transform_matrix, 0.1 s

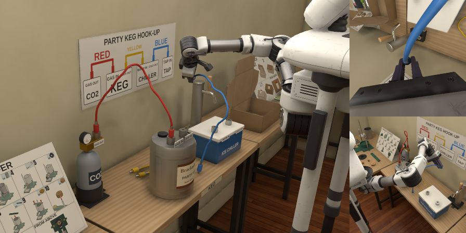R 788 -124 356, 35 -58 -74, -30 68 -67, 17. Base. Camera -234 1215 828, 59 -72 -36, -76 -65 4
matrix: -0.890 -0.297 0.347 0.788 -0.452 0.679 -0.579 -0.124 -0.064 -0.672 -0.738 0.356; gripper: 0.017
base: 0.000 0.000 0.000

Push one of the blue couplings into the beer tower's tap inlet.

matrix: -0.771 -0.554 0.314 0.808 -0.626 0.569 -0.533 -0.148 0.117 -0.608 -0.786 0.322; gripper: 0.000
